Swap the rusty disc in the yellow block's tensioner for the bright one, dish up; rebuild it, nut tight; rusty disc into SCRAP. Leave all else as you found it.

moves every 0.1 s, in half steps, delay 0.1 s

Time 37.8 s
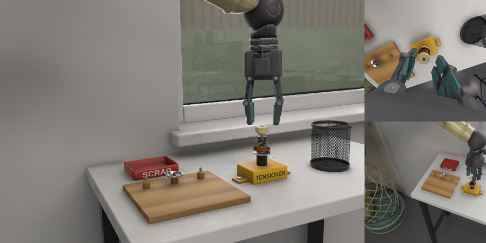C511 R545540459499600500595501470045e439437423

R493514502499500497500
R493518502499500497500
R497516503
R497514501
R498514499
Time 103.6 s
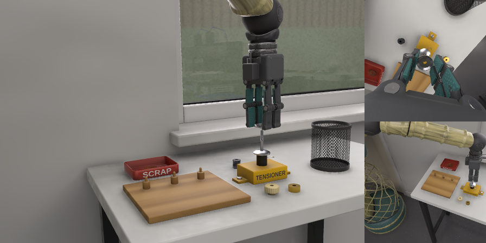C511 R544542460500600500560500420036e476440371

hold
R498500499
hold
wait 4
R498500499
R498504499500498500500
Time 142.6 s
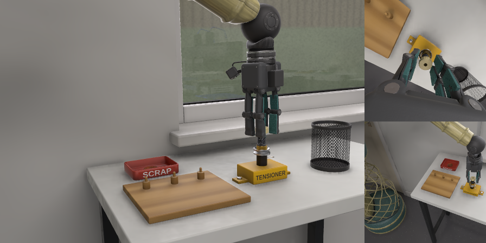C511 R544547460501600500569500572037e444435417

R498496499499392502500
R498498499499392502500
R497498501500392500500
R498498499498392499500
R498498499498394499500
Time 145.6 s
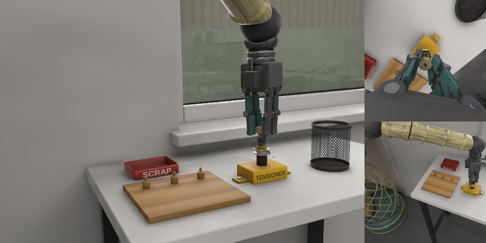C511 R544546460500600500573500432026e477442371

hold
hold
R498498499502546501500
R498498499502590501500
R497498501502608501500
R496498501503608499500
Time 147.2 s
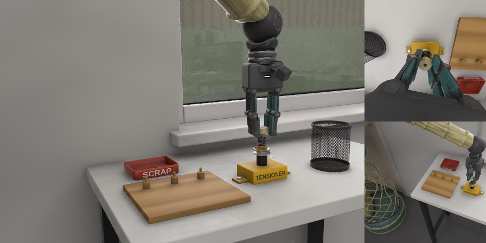C511 R544547460499600500400499494026e463432391

R498498499499538496500
R498498499499534497500
R497498501499534497500
R498498499499540497500
R498498499501566496500
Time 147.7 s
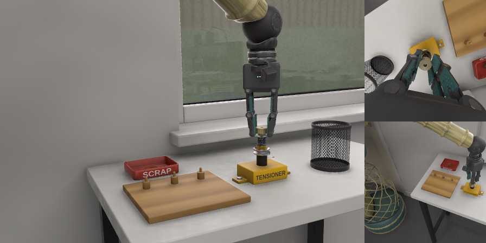C511 R544547460499600500406499534026e460431396

R498498499501592496500
R498498499499604497500
R497498501499608497500
R498498499501608498500
R498498499501608498500
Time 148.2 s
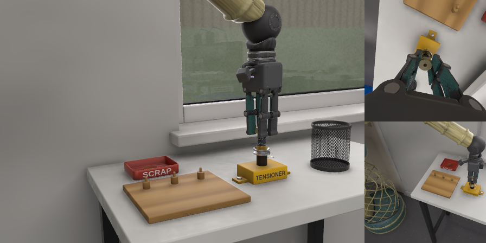C511 R544547460499600500461499592026e453431405

R498498499501608498500
R498498499501608498500
R498498499501608498500
R498498499501602498500
R498498499501578498500
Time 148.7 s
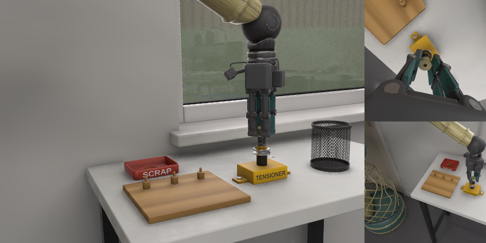C511 R544547460499600500557500582026e446435416

R498498499501552498500
R499498497501538498500
R498498499501534498500
R498498499501534498500
R498498499501540498500
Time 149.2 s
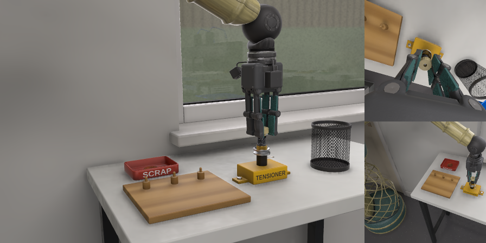C511 R544547460499600500590501543026e443437421

R498498499501566496500
R498498499501592496500e473522535
R496498499501606496500
R496498499499608496500
R496498499499608497500
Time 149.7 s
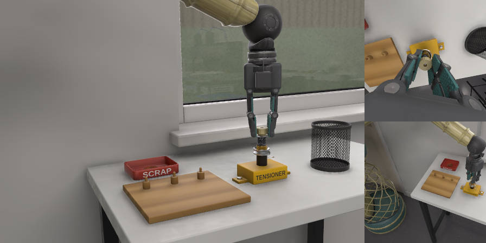C511 R544547460499600501597501476026e438442427

R496498499499600497512
R496498499499562497500
R496498499499522497500
hold
R500500500
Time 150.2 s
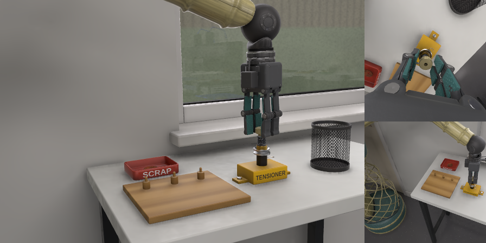C511 R543547460500600500560500420038e435446432

hold
R497498501500500500500
hold
R498498499
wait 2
R498500499500456500500
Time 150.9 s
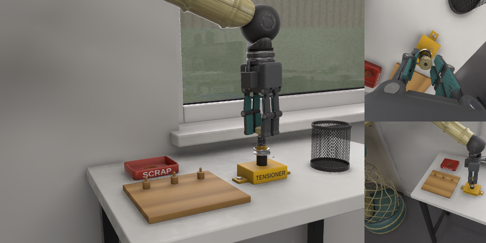C511 R544547460500600500560500420038e434446432

R498498499500410500500e512480483
R500496500500392500500
R500498500497392501500
R499498502497394501500
R500498500498394499500
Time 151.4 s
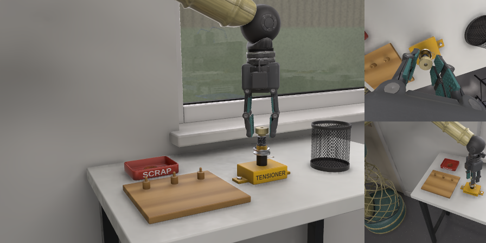C511 R544548460500600500598500480038e438442427

R498498499500392500500
R498496499499392502500
R498498499497392501500
R498498499498392499500
R498498499500392500500e523482464
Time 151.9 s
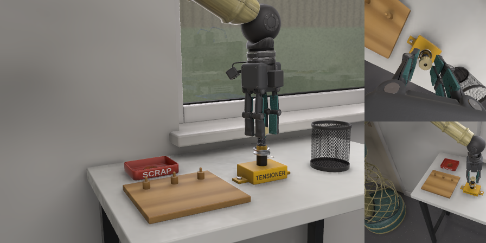C511 R544547460500600500569500572038e445435418

R498496499499392502500
R498498499497392501500
R499498502498394499500
R500500500500394500500
R498500499499392502500
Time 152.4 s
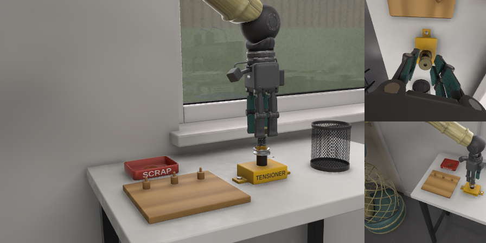C511 R544547460501600500476500597038e451431407

R498498499497392501500
R497498501498392499500
R497498501500394500500
R498498499499392502500
R498498499497392501500
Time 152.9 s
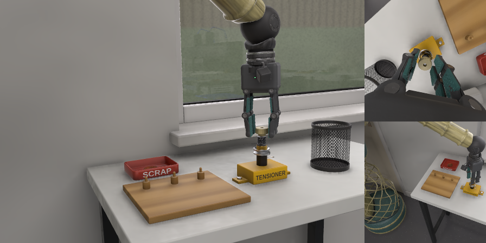C511 R543547460500600500405500531038e460431396

R498500499498392499500
R497500501500394500500
R498498499499394502500
R498496499499392502500
R500498500500392500500
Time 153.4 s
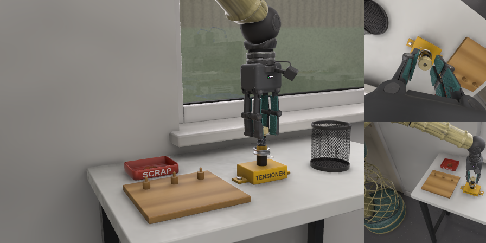C511 R543547460500600500423500436038e468434385

R497500501498392499500
R497498501498394499500
R497498501500394500500
R498498499499392502500
R498500499497392501500
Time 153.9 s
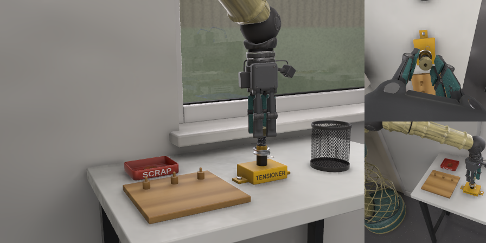C511 R544547460500600500513500401038e474438375

R497500501498400499500
R497500501500436500500
hold
hold
R498498499500500500485
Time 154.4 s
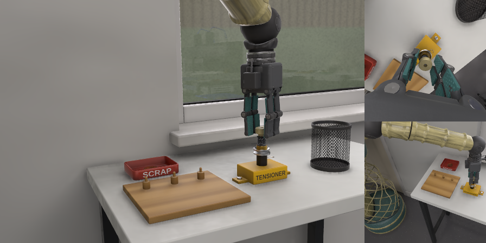C511 R544547460500600500573500432038e477443371

hold
hold
hold
hold
R496498499500502500495
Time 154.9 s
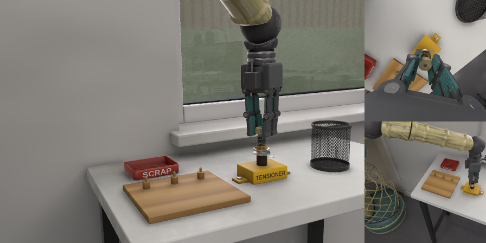C511 R544547460500600500573500432026e477443371

hold
R496498499500500500500
hold
R496498499500508500500
R496498499500544500500
R496498499502584501500
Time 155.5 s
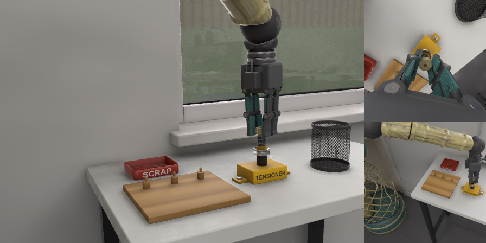C511 R544547460500600500571500430026e477442371

R496498501502604501500
R496498499502604501500
R496498499503580499500
R496498499501554498500
R498498499501540498500
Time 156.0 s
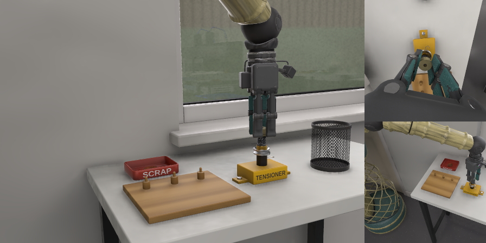C511 R544547460500600500498500400026e473438377

R497498501502536501500
R498498499502536501500
R498498499503542499500
R498498499503566499500
R497498501503592499500
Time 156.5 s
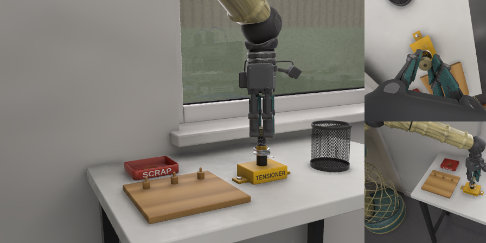C511 R544547460500600500462499407026e471436380

R497498501503604499500
R497498501503602497500
R498498499501578496500
R498498499501552496500
R498498499501538496500
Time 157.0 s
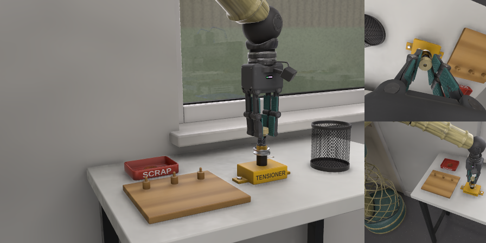C511 R544547460499600500406499467026e465433389

R498498499501536496500
R498498499501536496500
R497498501501540496500
R497498501501564496500
R497498501501592496500
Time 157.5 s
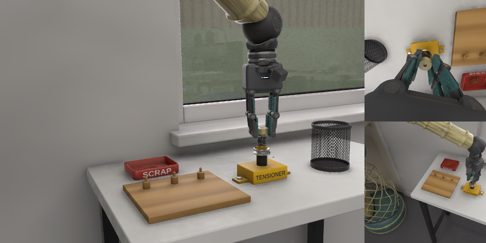C511 R544547460499600500400499499026e462432392

R497498501501604496500
R498498499501606498500
R498498499501608498500
R498498499499608497500
R498498499499608497500
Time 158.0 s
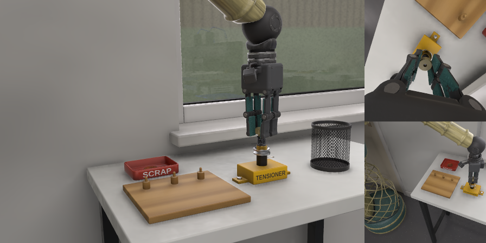C511 R544548460499600501435499576026e455431403

R498498499501608498500
R498498499501608498500
R498498499501602498500
R498498499499578497500
R498496499499550497500
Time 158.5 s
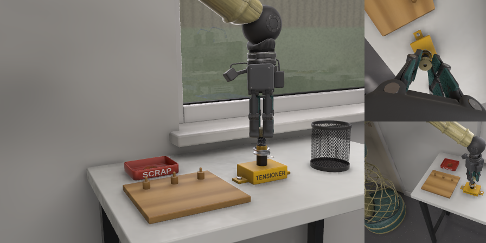C511 R544548460499600500538500592026e448434414

R498496499501538498500
R498496499501536498500
R498496499501536498500
R498498499501540498500
R498498499501564498500
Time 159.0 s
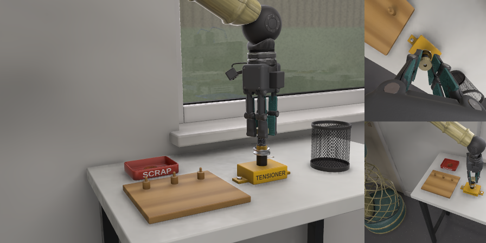C511 R544548460499600500572501570026e445436418

R498498499501592496500
R498498499501606496500
R498498499501608496500
R496498499501608496500
R496498499499608496500e470526538
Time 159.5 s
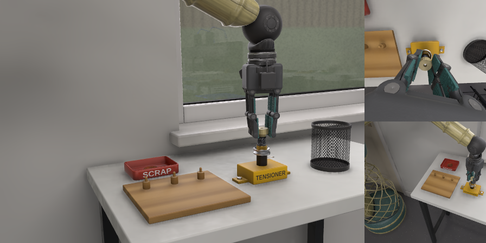C511 R544548460499600500600501496026e440441425

R496498499499608497500
R496498499499600497512
R496498499499562497500
R496498499499524497500
hold
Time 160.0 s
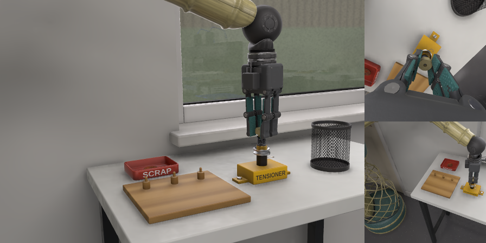C511 R544548460499600501561501421026e435447431

hold
hold
hold
hold
hold
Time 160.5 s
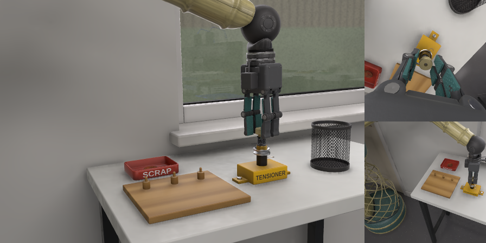C511 R544548460500600500559500420038e435447432

hold
hold
hold
R498498499500456500500
R498498499498410499500e512480483
R501496498497392501500
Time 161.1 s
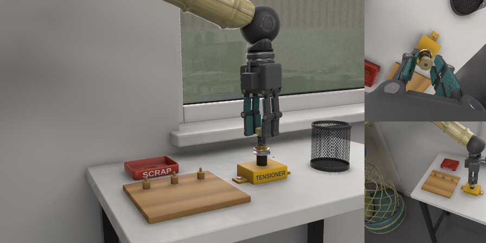C511 R543548460500600500569500428038e435446431

R498498499499392502500
R499498502499392502500
R500498500500394500500e518478472
R498498499498392499500
R498498499498392499500
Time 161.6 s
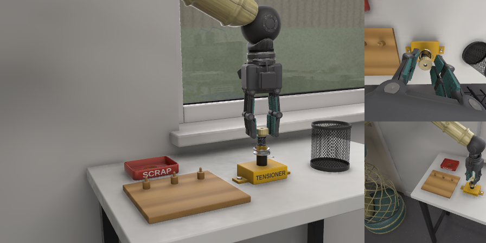C511 R544548460500600500600500510038e440439424

R497496501499392502500
R500496500499392502500
R500498500498392499500
R498500499498392499500
R498498499497394501500
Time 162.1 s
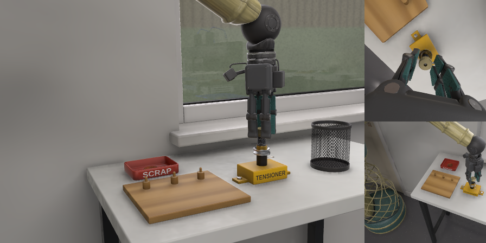C511 R544548460500600500535500594038e447434414

R498498499499394502500
R498498499499394502500
R498500499498392499500
R499498502500392500500
R497498501499392502500
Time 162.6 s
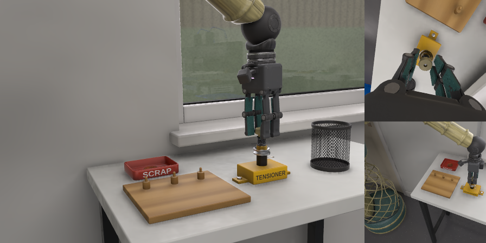C511 R544548460500600500440500580038e455431403

R498498499497394501500
R498498499498394499500
R498498499500392500500
R498498499500392500500
R498498499499392502500
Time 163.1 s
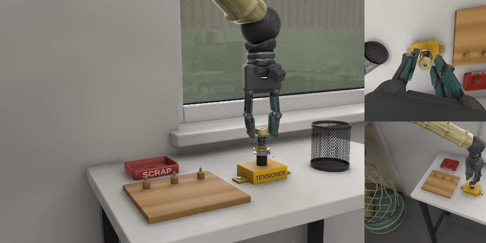C511 R544547460500600500400500491038e463432391

R497500501497392501500
R499500502498394499500
R497498501500394500500
R496498499499392502500
R498498499499392502500
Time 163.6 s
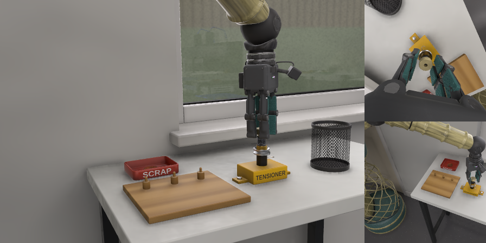C511 R544547460500600500454500411038e471436381

R500500500500392500500
R498500499498392499500
R496498499498392499500
R497498501500400500500
R498498499499438502500
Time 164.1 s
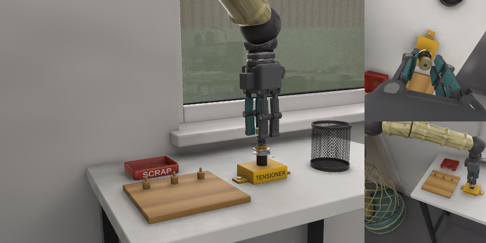C511 R544547460501600500551500414038e476441372

R498498499500478500500
R497498501
R497498501500500500485
hold
hold
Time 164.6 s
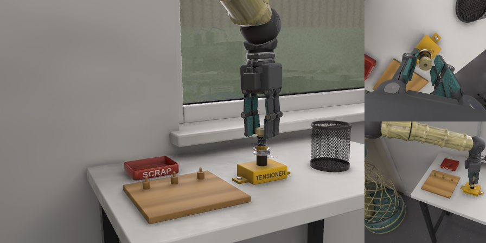C511 R543547460500600500573500432036e478443370

R498500499500500500495
hold
hold
R497500501500546500500
R497500501502590501500
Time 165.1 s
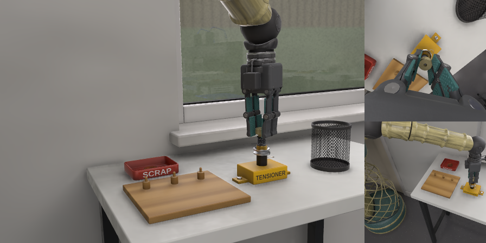C511 R544547460500600500573500432026e478443370

R497500501503606499500
R498500499503604499500
R498500499503578499500
R498500499503552499500
R498500499501538498500
